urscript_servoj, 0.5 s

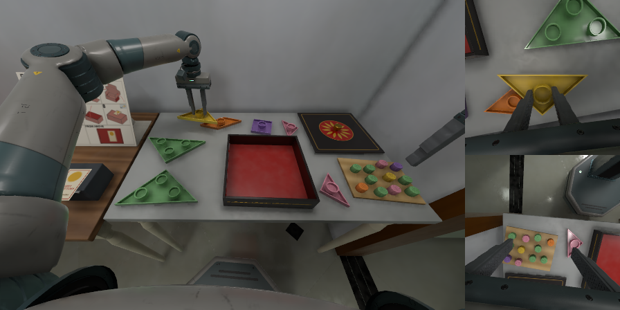R joints 158 80 -132 122 -68 106 -139, 392 -473 1010, 0 0 -100, 0 100 0, 128. L joints 101 26 -101 68 -79 88 -139, 745 201 882, 0 1 -100, -1 100 1, 40. Torso joints 567. Base. Camera 133 4 1290, 66 5 -75, 7 -100 0
servoj([2.7551, 1.4004, -2.2996, 2.1252, -1.1866, 1.8566, -2.4308]) # right
rq_move(0) # right
servoj([1.7548, 0.4487, -1.7611, 1.1817, -1.3858, 1.5316, -2.4226]) # left
rq_move(175) # left
set_torso([0.567])
set_base([0.000, 0.000, 0.0000])

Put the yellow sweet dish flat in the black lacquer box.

servoj([2.7543, 1.4021, -2.3004, 2.1282, -1.1887, 1.8547, -2.4294]) # right
servoj([1.7606, 0.2981, -1.7363, 1.3260, -1.3670, 1.5079, -2.3431]) # left
rq_move(205) # left
set_torso([0.569])
set_base([0.000, 0.000, 0.0004])
